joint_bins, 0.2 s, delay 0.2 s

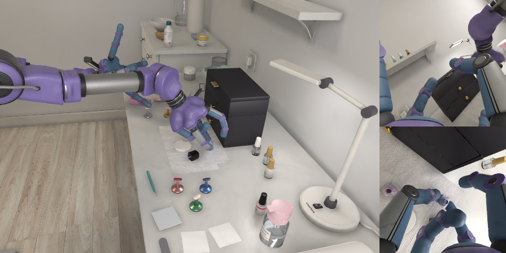R joints 49 1 35 1 -61 135, 878 -328 47, 53 -22 -82, -39 -92 -1, 21, tips 0 -19 178, 55 0 179, -2 21 182, 26 0 113. L joints 31 -7 41 145 -78 -10, 759 -26 219, 50 -76 43, -85 -53 5, 44, tips 0 32 179, 143 0 160, 0 -31 179, -146 0 157. Camera 387 -989 608, 45 72 -53, 86 -50 6

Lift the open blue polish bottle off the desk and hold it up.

116 125 165 151 102 115 8 128 128 128 128 128 128 128 128 128 128 128 128 128 128 128 128 128 128 58 128 128 128 128 128 128 128 128 128 128 128 128
